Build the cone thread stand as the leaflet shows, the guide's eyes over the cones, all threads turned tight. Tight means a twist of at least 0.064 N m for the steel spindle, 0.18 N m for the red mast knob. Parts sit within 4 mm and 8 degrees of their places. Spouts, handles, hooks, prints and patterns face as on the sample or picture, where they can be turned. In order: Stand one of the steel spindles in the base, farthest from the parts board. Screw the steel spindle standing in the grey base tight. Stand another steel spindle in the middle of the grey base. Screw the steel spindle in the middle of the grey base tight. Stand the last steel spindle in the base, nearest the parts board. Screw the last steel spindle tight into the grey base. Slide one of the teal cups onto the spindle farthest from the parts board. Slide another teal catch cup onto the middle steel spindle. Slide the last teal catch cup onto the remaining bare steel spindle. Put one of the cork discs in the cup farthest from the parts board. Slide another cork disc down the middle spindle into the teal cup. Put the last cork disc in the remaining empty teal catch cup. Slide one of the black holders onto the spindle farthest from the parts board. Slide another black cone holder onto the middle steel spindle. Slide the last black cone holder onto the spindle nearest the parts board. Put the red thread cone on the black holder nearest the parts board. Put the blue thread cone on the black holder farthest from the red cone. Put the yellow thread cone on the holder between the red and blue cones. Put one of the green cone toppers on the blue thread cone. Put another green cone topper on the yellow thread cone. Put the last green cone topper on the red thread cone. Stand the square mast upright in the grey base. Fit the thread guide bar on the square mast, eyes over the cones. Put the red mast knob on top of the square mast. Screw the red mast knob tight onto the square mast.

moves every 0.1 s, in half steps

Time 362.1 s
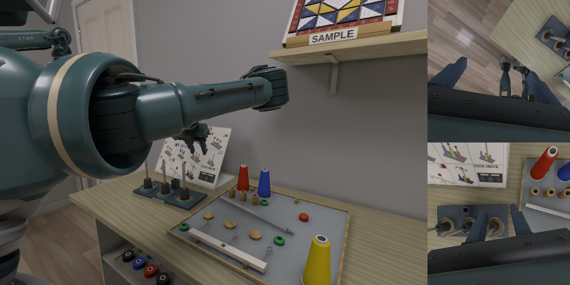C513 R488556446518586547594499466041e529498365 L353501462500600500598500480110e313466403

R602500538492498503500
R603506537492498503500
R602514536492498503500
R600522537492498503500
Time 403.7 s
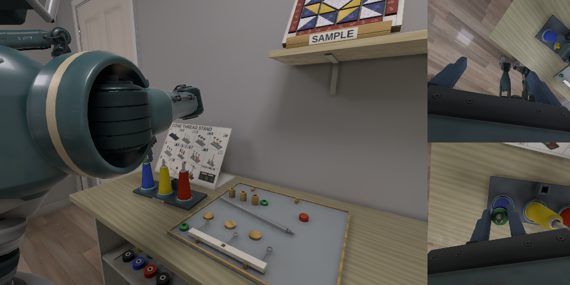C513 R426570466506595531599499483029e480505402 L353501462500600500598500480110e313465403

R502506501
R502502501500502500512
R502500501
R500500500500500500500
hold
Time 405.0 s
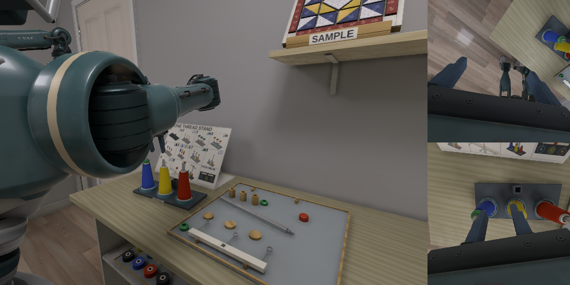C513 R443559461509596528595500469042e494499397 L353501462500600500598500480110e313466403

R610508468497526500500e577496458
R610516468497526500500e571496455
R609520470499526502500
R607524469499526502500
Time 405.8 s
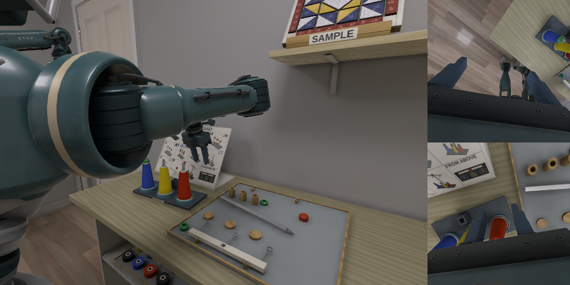C513 R490568448518596521576500435044e523502375 L353501462500600500598500480110e313466403

R603536470500526500500
R603536470501526498500e532512454
R603538470500524497500e528512456
R604538472501524498500e525510456
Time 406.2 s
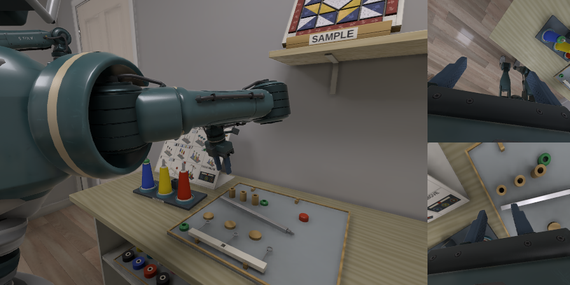C513 R512576441522596517563499422044e530505365 L353501462500600500598500480110e313466403

R603540470501524498500
R603540470501524498500
R600542470501524498500
R592538474503522497500
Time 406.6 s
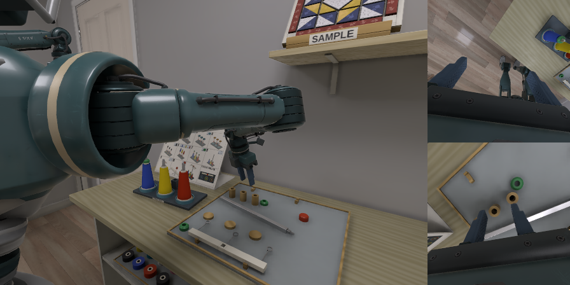C513 R535585435525596514548500412044e534509357 L353501462500600500598500480110e313466403

R578534478501518496500
R558524482500514497500
R539516489501510498500
R521508494
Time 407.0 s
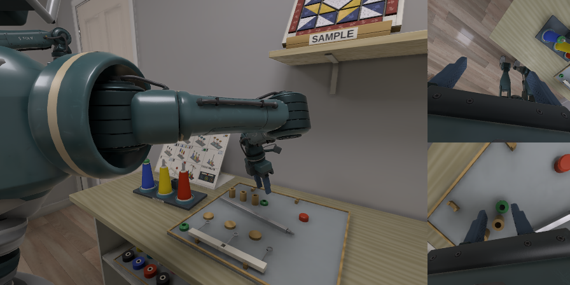C513 R548590431529595511538500407044e535511354 L353501462500600500598500480110e313466403

hold
R499500502
hold
hold
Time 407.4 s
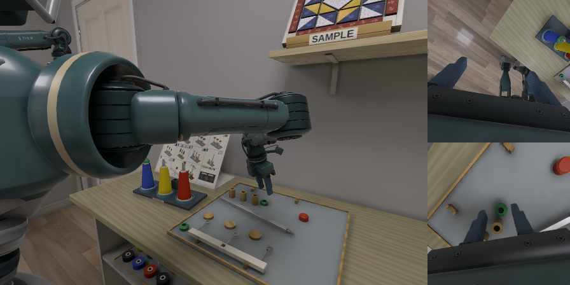C513 R549591430529595512538500407044e535511354 L353501462500600500598500480110e313466403

hold
R502512501
R504526501497500500500
R503540500
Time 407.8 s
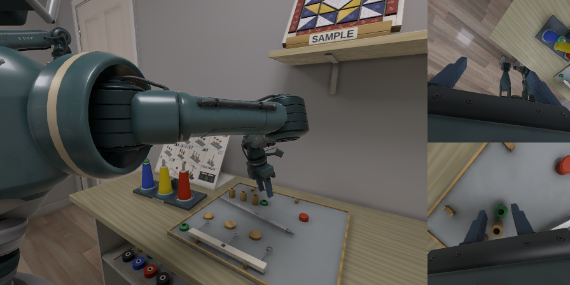C513 R549594431529595510538499407044e535512355 L353501462500600500598500480110e313466403

R501546498
R500540500
R500530500
R500520500
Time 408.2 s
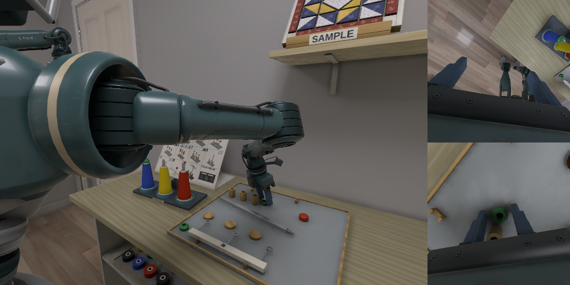C513 R549602430529595510538499407044e533516357 L353501462500600500598500480110e313466403

R500510500
R500504500
hold
hold
R500500500500502500460
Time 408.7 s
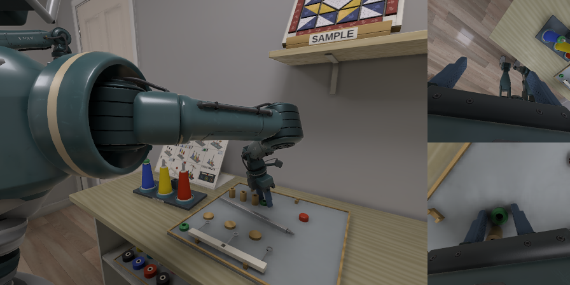C513 R549603430529595510538499407044e533517358 L353501462500600500598500480110e313466403

R500500500500502500460
R500500500500500500460
hold
hold
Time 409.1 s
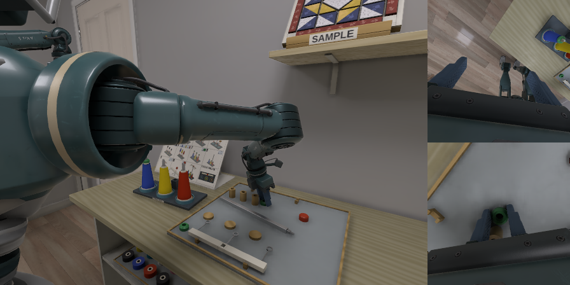C513 R549603430529595510537499407030e533517358 L353501462500600500598500480110e313466403

hold
R500488500
R500474500e504484495
R499456502e505476494
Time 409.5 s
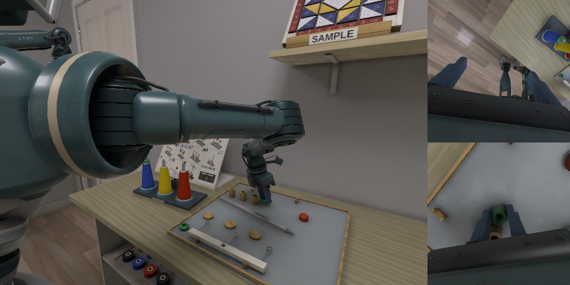C513 R549599431529595510537499407030e534515357 L353501462500600500598500480110e313466403

R492440501
R470430503
R448428508
R429432512
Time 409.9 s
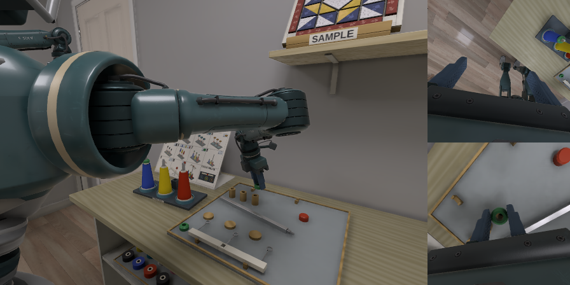C513 R541585432529595511537499407030e535510355 L353501462500600500598500480110e313466403

R414436513
R407442515500502500500
R406446514e484476534
R404450512e480472538
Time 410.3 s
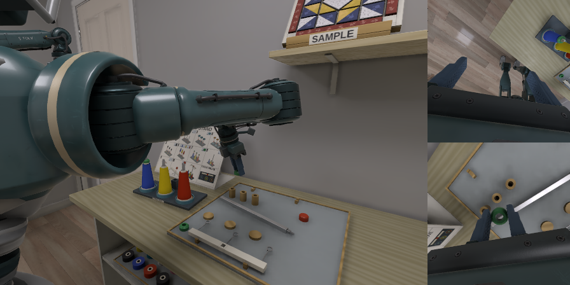C513 R521572435529595511536499407030e533505360 L353501462500600500598500480110e313466403

R403452514
R402456515
R399460515
R398464517499502502500
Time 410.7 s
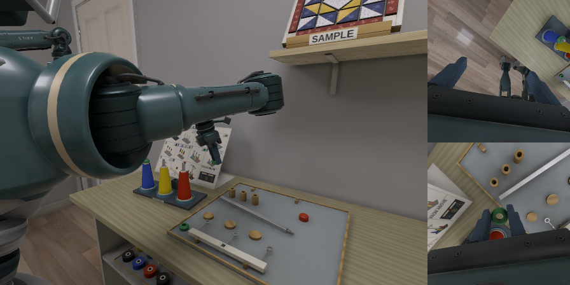C513 R500563438529595510536499407030e527500369 L353501462500600500598500480110e313466403

R396466516
R396470516
R396474516e444480555
R396478516502502501500
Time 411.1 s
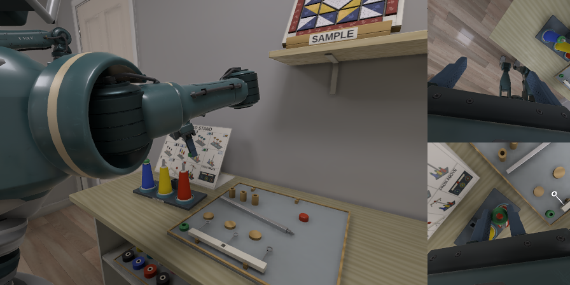C513 R477556442529595510535499406030e516497382 L353501462500600500598500480110e313466403

R393484516
R393494516
R393502516
R405512515
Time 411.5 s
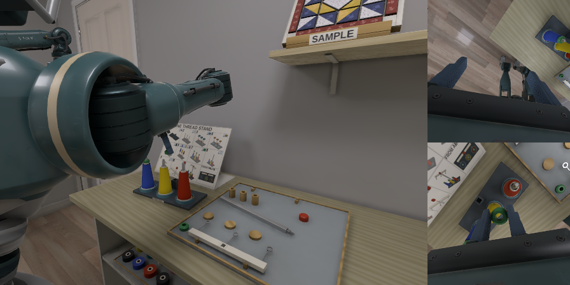C513 R454555445529595510534500406030e500496393 L353501462500600500598500480110e313466403

R420520513500502500500
R444524509
R464522505
R485512502
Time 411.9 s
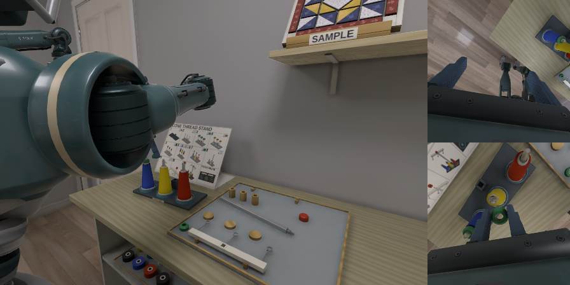C513 R443560447529595510533500406030e489498399 L353501462500600500598500480110e313466403

hold
R500500500
hold
R502500501
R513502509
R527502518
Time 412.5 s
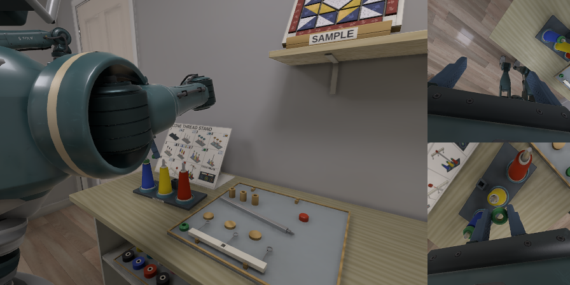C513 R444560448529595510533500406030e489499399 L353501462500600500598500480110e313466403

R530504521
R527506518
R516508512
R508510507
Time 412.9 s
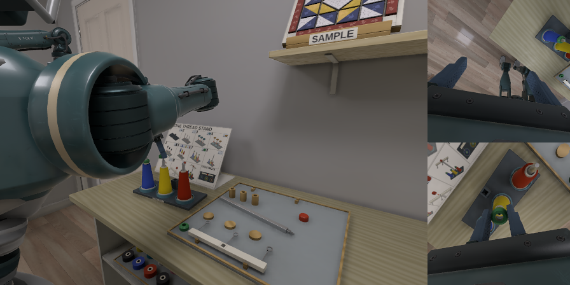C513 R449561451529595510534500406030e491500398 L353501462500600500598500480110e313466403

R503514503501500498500
R500518500
R498522499
R500524500
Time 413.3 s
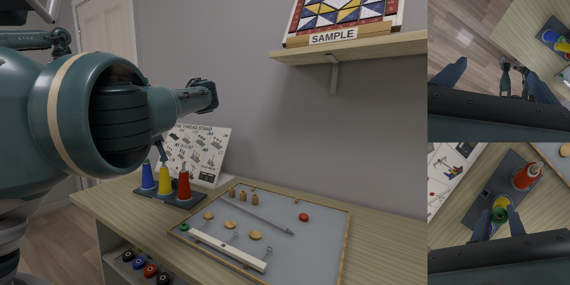C513 R450565451530595511534500406030e491501398 L353501462500600500598500480110e313466403

R500530500
R500536500
R500528500
R500518500
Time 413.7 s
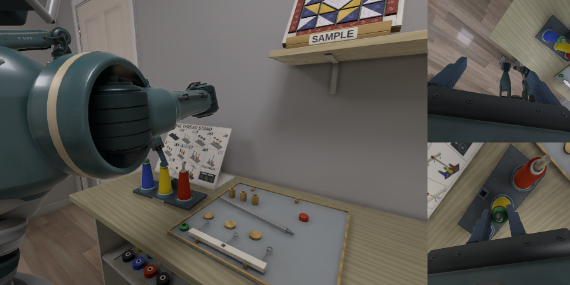C513 R450570451530595511534500406030e490504399 L353501462500600500598500480110e313466403

hold
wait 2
R500504500
R500502500499500502512
hold
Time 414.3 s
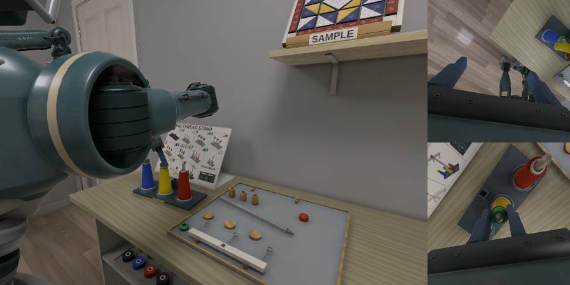C513 R450570451530595510534500406030e490504399 L353501462500600500598500480110e313466403

hold
R500498500
R500496500
R500484500
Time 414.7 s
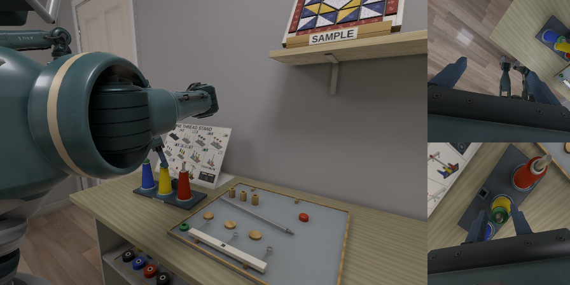C513 R450570452529595510533500406042e491504399 L353501462500600500598500480110e313466403

R501468496
R507452482500502500500
R518446468500506500500
R529468443500510500500e545472476
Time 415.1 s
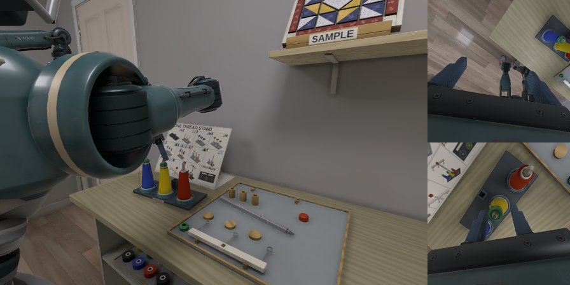C513 R451561448529595510532500405042e494499397 L353501462500600500598500480110e313466403

R537498421500512500500
R541526411500512500500
R541542414500512500503
R538552417497514500500
